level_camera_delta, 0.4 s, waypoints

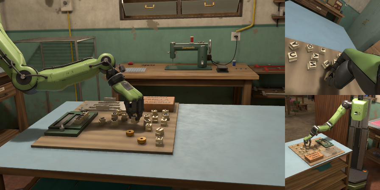R -40 356 967, 3 100 5, 80 0 -60, 8, tips 15 29 124, 15 61 125, 6 44 71, -10 41 63. Base. Camera 407, -1 27 96, 100 3 0

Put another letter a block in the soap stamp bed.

R435464524497497496492t500503499i501497500m500500500r500500500 B500500500
